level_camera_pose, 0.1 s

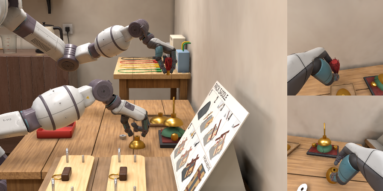R -27 530 1698, 8 91 40, 98 0 -20, 17, tips 21 31 153, 23 84 155, 9 54 93. L 114 336 2083, 9 91 -40, -98 1 -21, 0, tips 22 -45 153, 24 -74 154, 9 -56 78. Base. Camera 590, 0 22 98, 100 0 0
R493632674508591540598500480017t500500500i500500500m500500500 L529584771509591460402501479000t500500500i500500500m500500500 B500500500

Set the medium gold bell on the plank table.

R499624674509591540598500479018 Lt503480493i503519493
